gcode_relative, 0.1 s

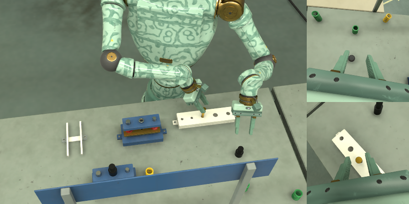R 313 205 106, 9 56 -82, 99 -17 0, 37. L 456 375 184, 57 8 -82, 14 -99 0, 44. Base. Camera 1324 185 1528, -57 -12 -82, -20 98 0

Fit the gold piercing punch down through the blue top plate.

T1 G91 G1 X-0.5 Y0.3 Z-1.6
